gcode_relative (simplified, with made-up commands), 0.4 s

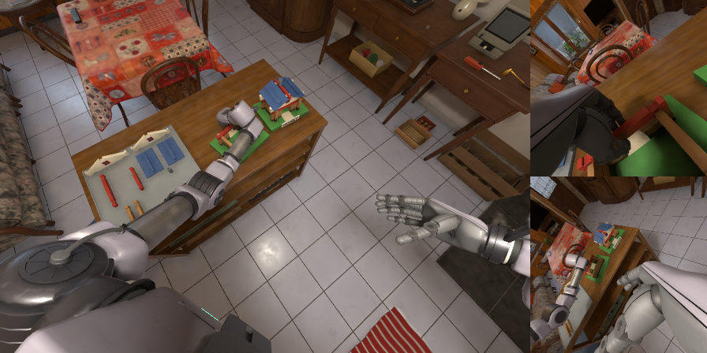R 399 -174 427, -50 80 -33, 77 24 -59, 96, tips 15 -12 123, 26 105 124, 5 106 125, -16 106 122, -40 102 103. L 607 439 92, -1 6 -100, -27 -96 -5, 21, tips 15 -28 124, 22 -64 125, 5 -64 125, -12 -41 58, -27 -39 52. Base. Head 30 69. Camera 209 28 837, 31 18 -93, 50 -87 0

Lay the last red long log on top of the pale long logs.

T2 G91 G1 X-18.9 Y11.6 Z31.9 A0.4 B0.2 C1.5 S23.9
T2 M100 (thumb) -0.1 0.2 1.0
T2 M100 (index) -0.6 -0.6 0.0
T2 M100 (middle) 0.0 -1.0 0.0
T2 M100 (ring) 0.2 1.0 4.1
T2 M100 (little) 0.3 0.9 4.3
